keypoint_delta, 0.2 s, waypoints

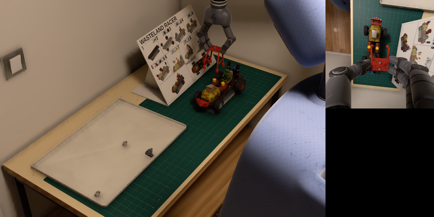R 203 913 1647, 0 100 0, -85 0 53, 44, tips 0 -33 176, 15 33 178, -15 33 178. Base. Camera 1151, -1 59 80, 100 1 0

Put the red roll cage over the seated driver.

R545528519487500505514500494t500509497i500492498m500492498 B500500500
